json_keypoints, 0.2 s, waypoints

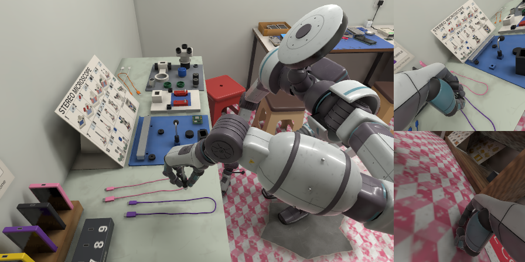R 382 -203 3, 0 0 -100, 81 59 0, 0, tips 24 44 133, 27 71 135, 9 55 86. L 777 270 914, 0 0 -100, -78 63 0, 6, tips 21 -44 152, 33 -68 154, 9 -71 154. Base. Camera 881 694 1478, -24 -72 -65, -95 32 -1
{"right": {"points": [382.3, -202.6, 123.3, 374.3, -208.8, 3.4, 390.4, -197.0, 3.3], "thumb": [23.9, 44.5, 133.2], "index": [27.1, 70.7, 135.0], "middle": [9.0, 54.6, 85.5]}, "left": {"points": [776.8, 270.6, 1034.3, 767.0, 278.4, 914.3, 786.9, 262.3, 914.3], "thumb": [21.4, -43.9, 152.1], "index": [32.9, -68.4, 154.4], "middle": [9.0, -71.3, 153.7]}, "base": [0.0, 0.0, 0.000]}

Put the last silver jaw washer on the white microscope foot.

{"right": {"points": [382.7, -202.7, 132.6, 374.7, -208.9, 12.6, 390.8, -197.1, 12.6], "thumb": [23.9, 47.1, 132.2], "index": [27.0, 68.6, 134.0], "middle": [8.9, 54.6, 85.4]}, "left": {"points": [776.8, 270.7, 1033.8, 769.2, 276.7, 913.8, 784.8, 264.1, 913.8], "thumb": [24.4, -66.6, 143.4], "index": [30.1, -55.1, 149.1], "middle": [8.1, -58.2, 146.7]}, "base": [-0.1, 0.2, 0.000]}
